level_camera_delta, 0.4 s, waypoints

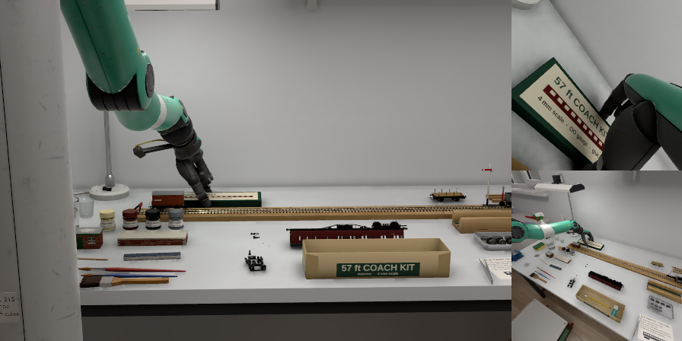R -124 459 1666, 41 91 1, -2 0 100, 53, tips 22 8 153, 21 109 155, 9 54 93. Camera 480, 0 23 97, 100 1 0

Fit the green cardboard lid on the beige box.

R500493500500500500483t500509500i501489500m500500494
